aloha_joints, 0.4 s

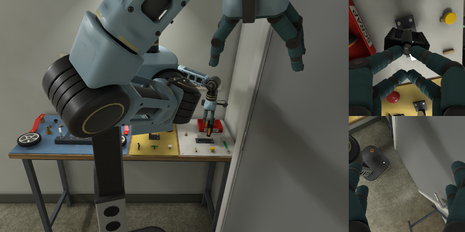R joints 71 145 -19 102 -24 115 -135, 140 -398 658, 43 29 -86, 71 -70 12, 112, tips 19 -66 131, 19 66 131, -19 66 131, -19 -66 131. L joints 54 56 -73 102 -112 81 -77, 451 261 134, 1 0 -100, -52 -85 0, 8, tips 19 12 131, 19 -13 131, -19 -6 129, -19 7 129. Torso joints 845. Base. Camera -113 -715 731, 31 83 -46, 95 -32 6
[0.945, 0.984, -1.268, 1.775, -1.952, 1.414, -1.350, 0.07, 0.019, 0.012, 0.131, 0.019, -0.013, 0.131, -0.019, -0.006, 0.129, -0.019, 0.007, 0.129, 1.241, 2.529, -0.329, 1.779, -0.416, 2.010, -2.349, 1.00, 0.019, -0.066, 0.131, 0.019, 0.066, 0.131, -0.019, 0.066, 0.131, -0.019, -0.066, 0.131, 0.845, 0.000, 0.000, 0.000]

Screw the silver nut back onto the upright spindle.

[0.983, 0.985, -1.305, 1.736, -1.928, 1.392, -1.931, 0.00, 0.018, 0.008, 0.129, 0.019, -0.006, 0.128, -0.019, -0.005, 0.128, -0.019, 0.006, 0.128, 1.240, 2.528, -0.329, 1.778, -0.417, 2.009, -2.349, 1.00, 0.019, -0.066, 0.131, 0.019, 0.066, 0.131, -0.019, 0.066, 0.131, -0.019, -0.066, 0.131, 0.844, 0.000, 0.000, 0.000]
